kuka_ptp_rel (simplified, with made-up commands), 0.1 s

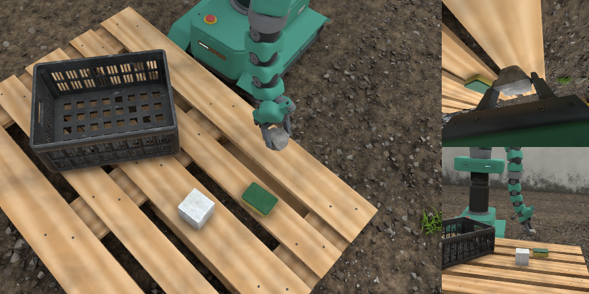R joints -48 31 10 21 -53 -9 8, 452 409 239, 14 47 -87, -96 27 0, 64. Torso joints 65. Camera 1031 588 1217, -40 -26 -88, -61 79 4

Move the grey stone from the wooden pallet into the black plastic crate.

PTP_REL {A1 -1.05, A2 -1.09, A3 2.88, A4 0.90, A5 1.76, A6 0.23, A7 -4.02}
GRIP(54.8)
